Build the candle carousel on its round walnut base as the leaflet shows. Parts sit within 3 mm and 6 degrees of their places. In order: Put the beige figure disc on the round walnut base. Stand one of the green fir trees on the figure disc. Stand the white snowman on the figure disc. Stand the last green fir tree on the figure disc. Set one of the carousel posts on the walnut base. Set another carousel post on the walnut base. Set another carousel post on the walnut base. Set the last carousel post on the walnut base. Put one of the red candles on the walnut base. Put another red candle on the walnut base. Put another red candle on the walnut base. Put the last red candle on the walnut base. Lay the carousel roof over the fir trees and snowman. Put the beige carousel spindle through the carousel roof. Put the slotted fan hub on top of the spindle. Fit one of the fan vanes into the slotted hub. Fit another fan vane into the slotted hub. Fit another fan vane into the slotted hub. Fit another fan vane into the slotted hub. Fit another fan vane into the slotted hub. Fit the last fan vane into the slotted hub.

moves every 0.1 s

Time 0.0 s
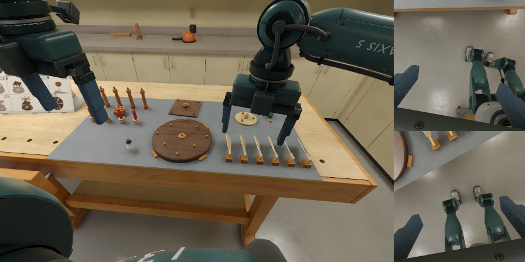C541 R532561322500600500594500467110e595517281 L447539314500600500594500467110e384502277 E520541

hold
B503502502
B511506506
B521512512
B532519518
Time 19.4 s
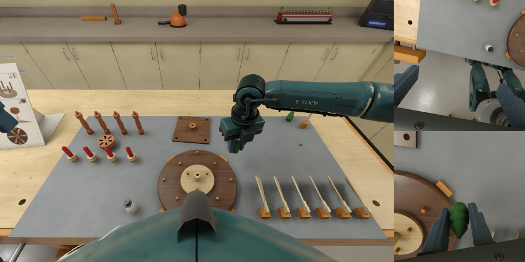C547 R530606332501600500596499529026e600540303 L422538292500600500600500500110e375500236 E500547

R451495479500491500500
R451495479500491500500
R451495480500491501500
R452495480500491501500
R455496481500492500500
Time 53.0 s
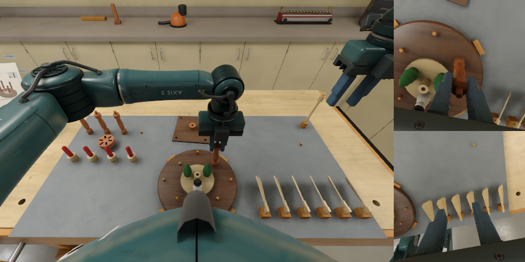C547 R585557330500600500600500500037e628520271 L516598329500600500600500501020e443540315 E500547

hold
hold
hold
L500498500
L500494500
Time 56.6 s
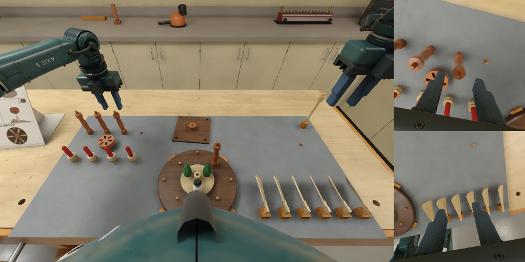C547 R585557330500600500600500500037e628520271 L426592368500600500600500501040e398537299 E500547

L500521499
L500526499
L500523500
L500515500
L500507500
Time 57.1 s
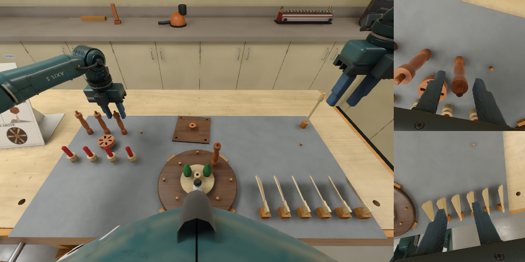C547 R585557330500600500600500500037e628520271 L426603368500600500600500501040e398542299 E500547

hold
hold
L500500500500500500460
hold
hold
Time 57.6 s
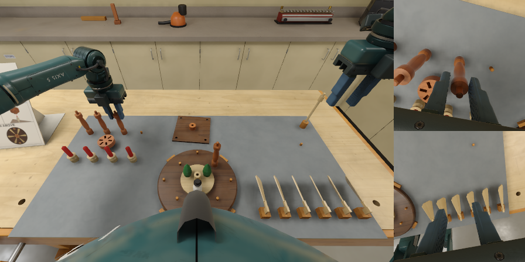C547 R585557330500600500600500500037e628520271 L426603368500600500600500501023e398542299 E500547

hold
hold
hold
L500499500
L500494500
L501486500
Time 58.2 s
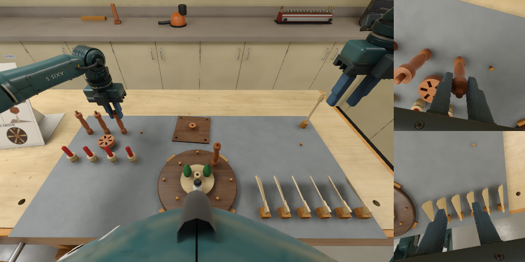C547 R585557330500600500600500500037e628520271 L426601368500600500600500501020e398542299 E500547

L503474498
L507465494e496482498
L517466487
L527473479
L536482472
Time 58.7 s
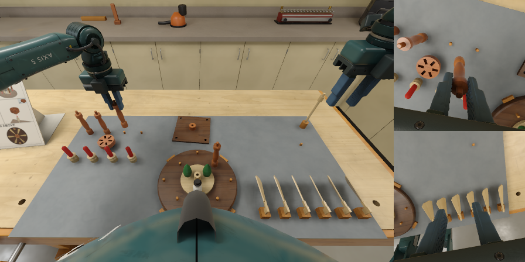C547 R585557330500600500600500500037e628520271 L435586361500600501600500501020e396535298 E500547

L540488468
L542493467
L542494467
L543493467
L543493467
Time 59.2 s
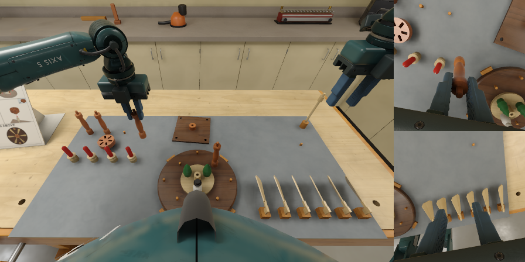C547 R585557330500600500600500500037e628520271 L457582344500600501600500501020e397533299 E500547

L543493467
L542493467
L542493467e521494513
L542493467e525492514
L542493468e527492514
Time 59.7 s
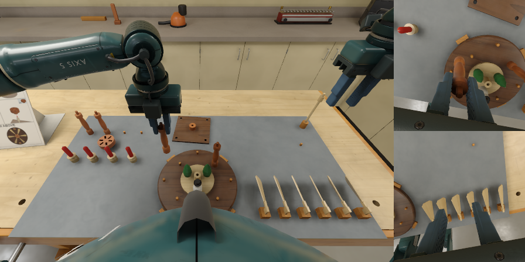C547 R585557330500600500600500500037e628520271 L478579328500600501600500501020e408531305 E500547

L542493467
L542493467
L542493467
L542495468
L541499468
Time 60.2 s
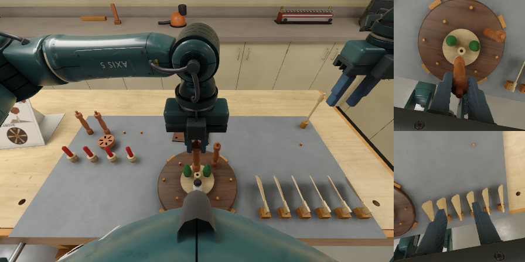C547 R585557330500600500600500500037e628520271 L503575309499600501600500501020e427527312 E500547

L538510470
L533522474
L523532482
L513536490
L505530496
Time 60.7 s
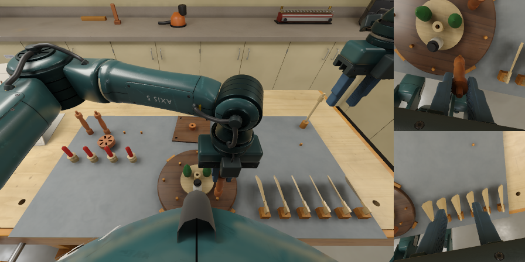C547 R585557330500600500600500500037e628520271 L516589299499600500600501501020e443532315 E500547

L501519499
L500509500
hold
hold
hold
L500503500
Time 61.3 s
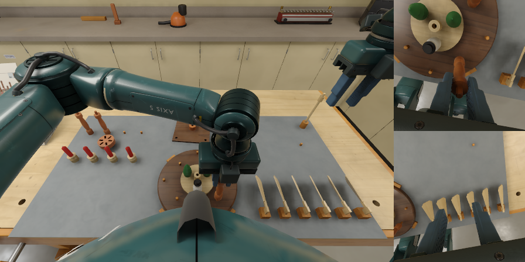C547 R585557330500600500600500500037e628520271 L516593299500600500600500501020e443535315 E500547

L500507500
L500510500
L500510500
L500509500
L500507500
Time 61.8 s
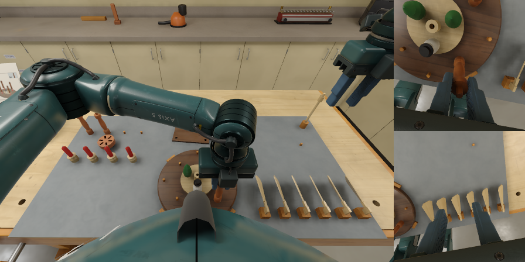C547 R585557330500600500600500500037e628520271 L516598299500600500600500501020e443538315 E500547

L500504500
hold
hold
L500501500500500500514
hold
L500501500
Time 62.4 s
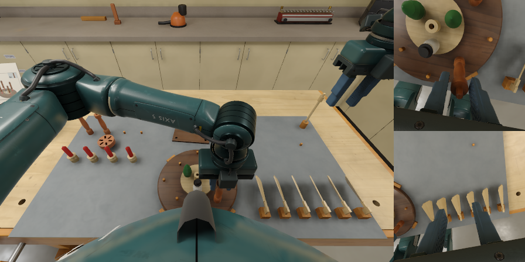C547 R585557330500600500600500500037e628520271 L516598299500600500600500501033e443538315 E500547

hold
L500497500
L500490500
L500481500
L500472500
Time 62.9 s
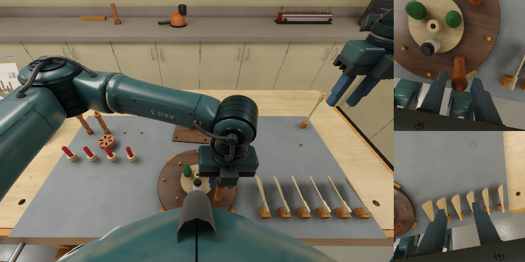C547 R585557330500600500600500500037e628520271 L516594299500600500600500501034e443536315 E500547

L496469503500500500506
L489472507
L478482514
L467493522
L459499527
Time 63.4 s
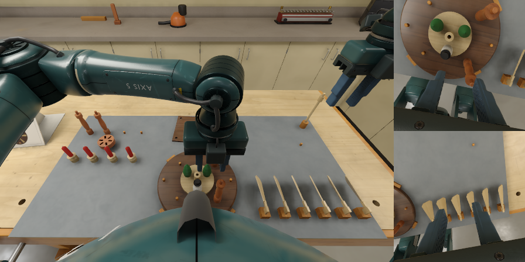C547 R585557330500600500600500500037e628520271 L507582305500600501600500501040e433531314 E500547

L455502529
L454502530
L454502530
L455502530
L454502530
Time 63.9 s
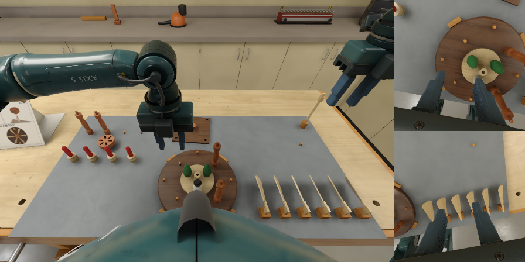C547 R585557330500600500600500500037e628520271 L483583321500600500600500501040e409533306 E500547

L454501530e470498482
L454501530
L454501531
L455502530
L455502530
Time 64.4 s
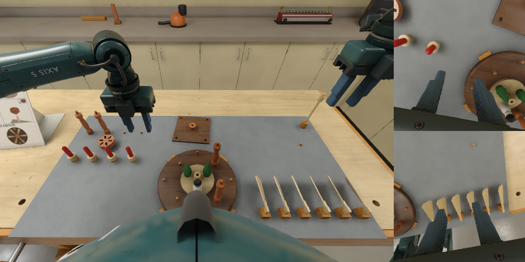C547 R585557330500600500600500500037e628520271 L458584336500600500600500501040e395533297 E500547

L454502530
L454502530
L454502531
L454502531
L454501530
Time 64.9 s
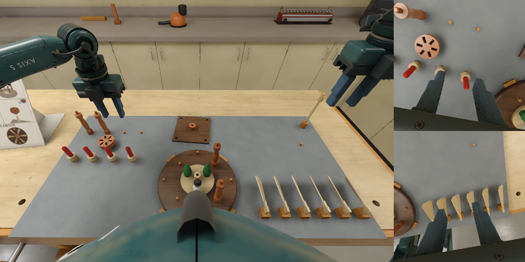C547 R585557330500600500600500500037e628520271 L433585352500600500600500501040e389534292 E500547

L455501529
L456502530
L460504527
L468507522500500501500
L479511515
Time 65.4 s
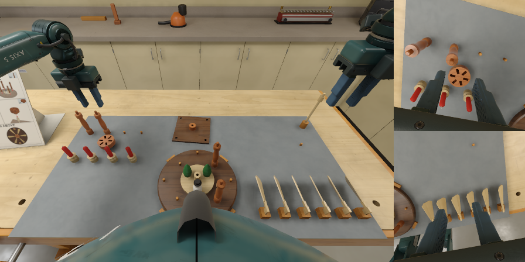C547 R585557330500600500600500500037e628520271 L411587366500600499600500501040e392535294 E500547

L491513508
L498511502
L500506500
hold
hold
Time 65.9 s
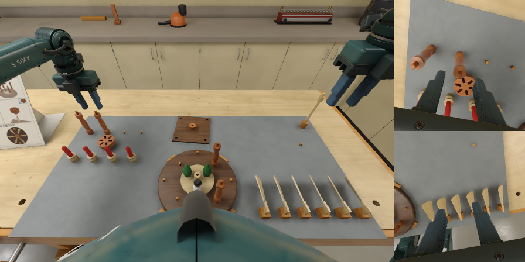C547 R585557330500600500600500500037e628520271 L408591368500600500600500501040e393537295 E500547

L501504500
L501511500
L500520500
L500526500
L500523500
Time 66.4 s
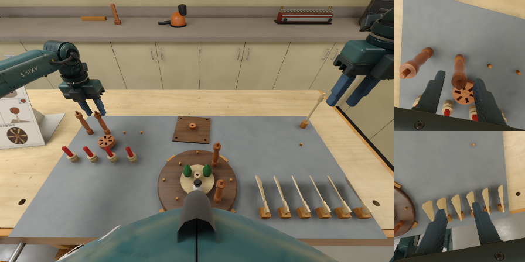C547 R585557330500600500600500500037e628520271 L408600368500600500600500501040e393540295 E500547

L500515500
L500507500
hold
hold
L500500499501499500460
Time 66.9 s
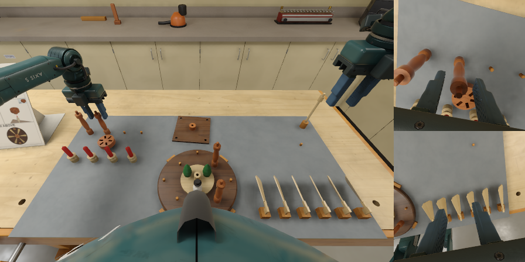C547 R585557330500600500600500500037e628520271 L408603368500600500600500501040e394541295 E500547

hold
L500500500500500499500
hold
hold
hold
L500499500
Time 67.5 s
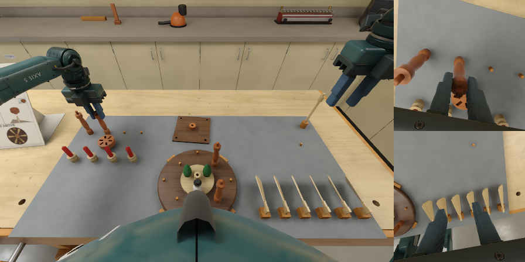C547 R585557330500600500600500500037e628520271 L408603368500600500600500501020e393541295 E500547

L500494500e499493499
L501487500
L504476498
L509470495
L521473489
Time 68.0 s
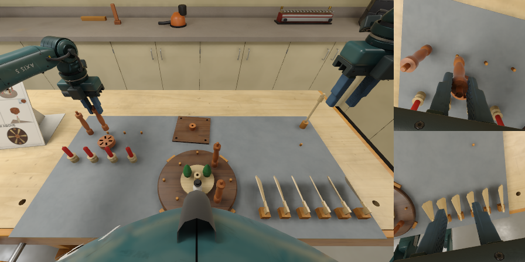C547 R585557330500600500600500500037e628520271 L409596367500600501600500501020e392537294 E500547

L533483482
L542492478
L546497476
L548498475
L549498474499500500500
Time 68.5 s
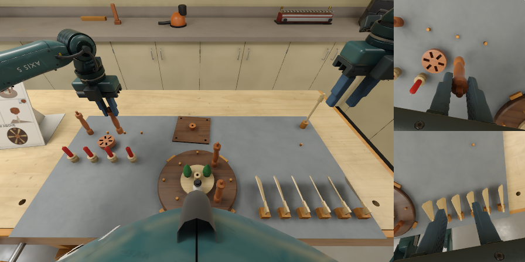C547 R585557330500600500600500500037e628520271 L432589356500600501600500501020e391535293 E500547

L549498474
L549499474
L548499475
L548498475e517497514
L548498475e520497516
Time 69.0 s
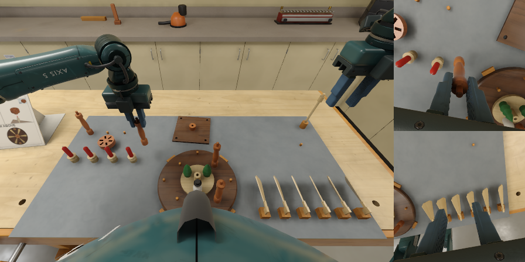C547 R585557330500600500600500500037e628520271 L458588343500600500600500501020e398535299 E500547

L548498475e524498516
L548498475e528497517
L546499476e528498516
L538503480
L528507485
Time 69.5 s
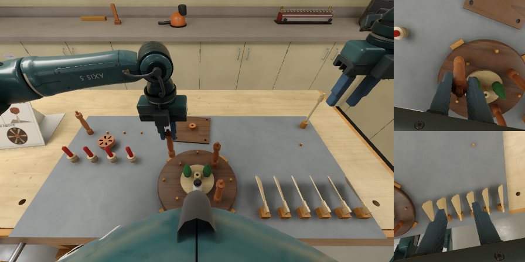C547 R585557330500600500600500500037e628520271 L482588330499600500600501501020e412534307 E500547

L516511492
L506512497
L501508499
hold
L500501500
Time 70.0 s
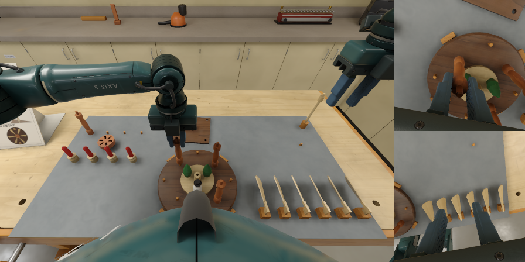C547 R585557330500600500600500500037e628520271 L487592328500600500600500501020e415537309 E500547

hold
hold
L499503501
L499507501501500500500
L500510501
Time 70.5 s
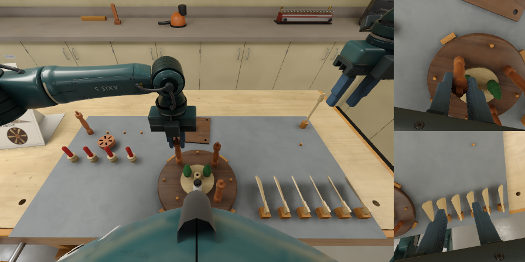C547 R585557330500600500600500500037e628520271 L487594328500600500600500501020e415537309 E500547

L500510500
L500510500
L500508500
hold
L500503500
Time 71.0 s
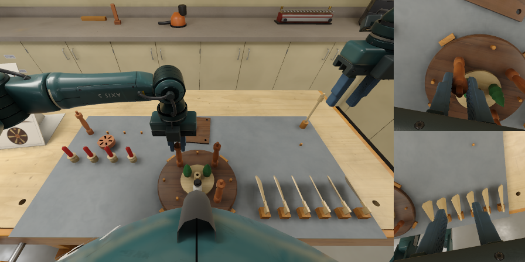C547 R585557330500600500600500500037e628520271 L487598328500600501600500501020e415539309 E500547

hold
hold
L500503500500500500514
hold
hold
L500499500
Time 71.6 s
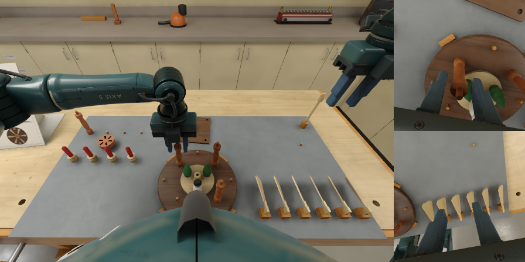C547 R585557330500600500600500500037e628520271 L487598328500600501600500501034e415540309 E500547

L500496500
L500490501
L500481501
L500471500
L496468501500500500506
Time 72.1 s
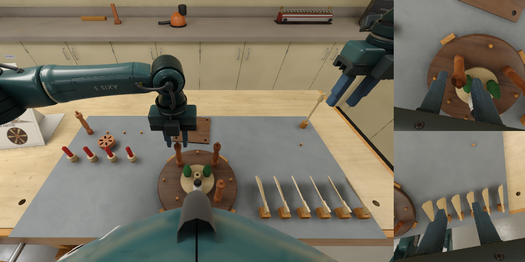C547 R585557330500600500600500500037e628520271 L487591329500600501600500501034e415536309 E500547

L488473504500499500500
L477482510500498500500
L464493516499496500500
L455500520499495500500
L450503521500495500500
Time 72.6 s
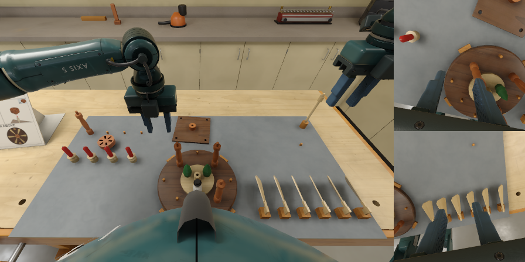C547 R585557330500600500600500500037e628520271 L472583335500600500600500506040e404533303 E500547

L450503521500495500500
L449502522500495500500
L449502522500495500500
L450502522500495501500
L449503522500494501500
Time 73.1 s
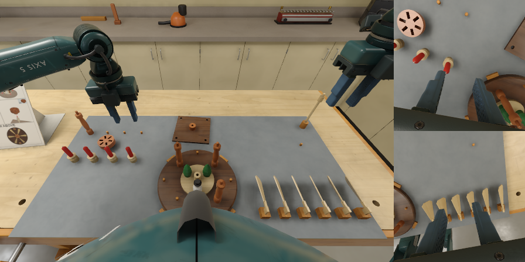C547 R585557330500600500600500500037e628520271 L445584346501600500599499516040e391534294 E500547

L449503522500494501500e488497487
L449502521500495500500
L451501521501495500500
L450502522501495500500
L449502522500495501500
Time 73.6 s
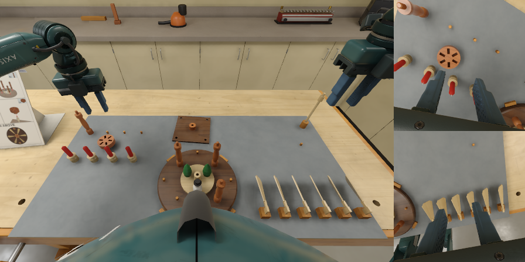C547 R585557330500600500600500500037e628520271 L418585357501600501597499525040e387534289 E500547

L450502522500495501500
L451502522500494501500
L456504519500495500500
L465508515500497500500
L478512511501498501500
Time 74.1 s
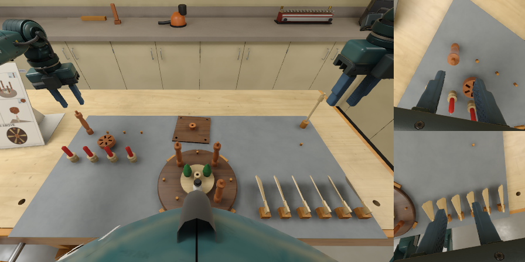C547 R585557330500600500600500500037e628520271 L393587367501600500594499534040e390534292 E500547

L490514506
L497511502
hold
hold
hold
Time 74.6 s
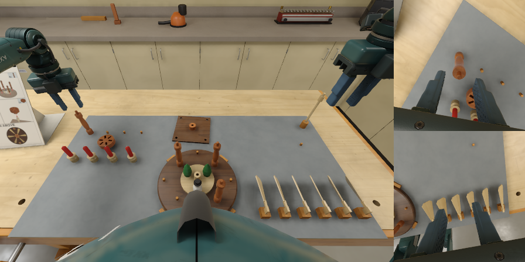C547 R585557330500600500600500500037e628520271 L391591368500600500594500534040e391536293 E500547

L500505499500499500500
L501511499
L501520499
L500525500
L500523500
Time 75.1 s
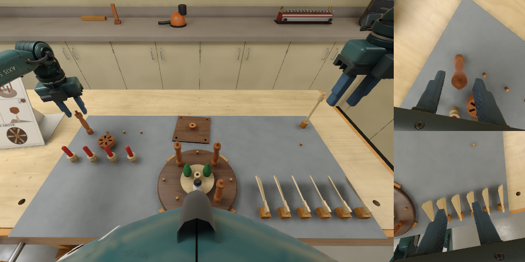C547 R585557330500600500600500500037e628519271 L391600368500600500594500535040e391539293 E500547

L500516500
L500507500
L500502500
hold
L500500500500500500460
hold
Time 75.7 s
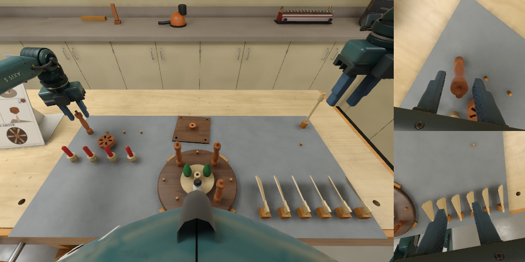C547 R585557330500600500600500500037e628520271 L391603368500600500594500535034e391541293 E500547

hold
hold
hold
hold
L500497500
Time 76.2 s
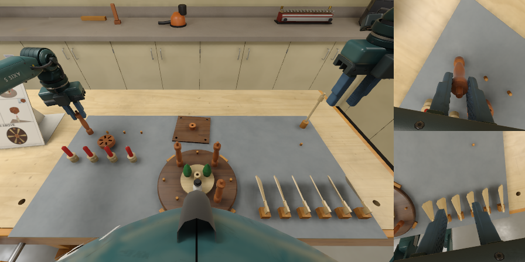C547 R585557330500600500600500500037e628520271 L391603368500600500594500535020e391541293 E500547

L500490500
L501479499
L503465498
L509457493499501500500
L519456486499502500500
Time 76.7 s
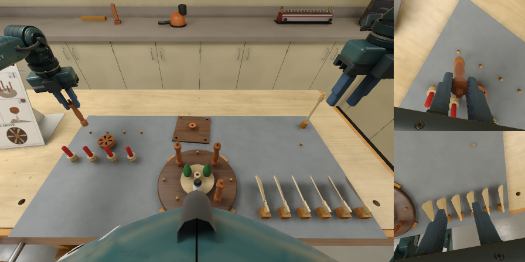C547 R585557330500600500600500500037e628520271 L394587366500600500594500534020e389536291 E500547

L529464479500503499500
L537476473500504499500e486488483
L542487469499504500500e489493487
L545495467499505500500
R500501500 L546500466499505499500
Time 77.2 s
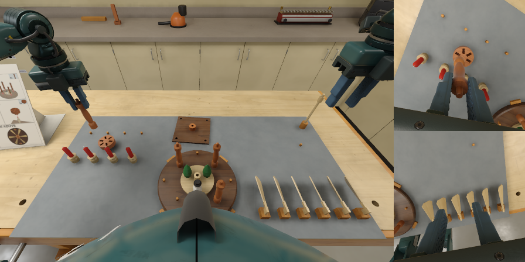C547 R585558330500600500600500500037e628520271 L414578351499600501596500527020e383532284 E500547

L546502466499505499500
L546501466499504499500
L546501467500505499500
L546501467500505499500
L546501466499505500500e508498510
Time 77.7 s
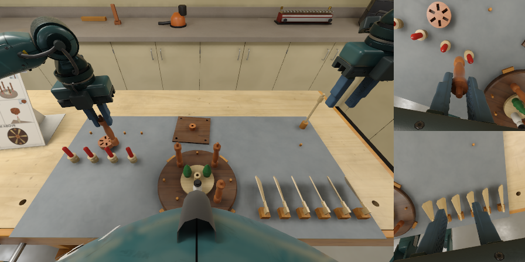C547 R585558330500600500600500500037e628520271 L439578333500600501598500518020e383532284 E500547

L546501466499505500500e512495514
L546501467499505499500
L545500468499504499500
L545500467499504499500
L545500467500505500500
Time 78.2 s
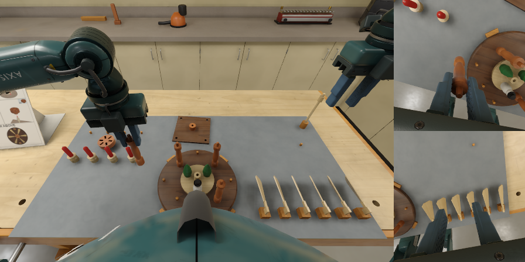C547 R585557330500600500600500500037e628520271 L461578318500600500599500511020e391530293 E500547

L546500466500505500500
L544503468500505499500e535496525
L542509469500505499500e538498524
L535518474499504500500e533503520
L525528482e525513515
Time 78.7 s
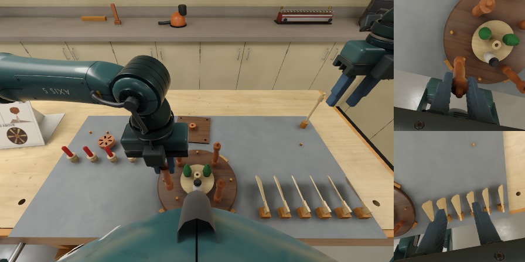C547 R585557330500600500600500500037e628519271 L485583301499600500600501502020e409529306 E500547

L514530490500501499500
L506524496
L500516499
hold
hold
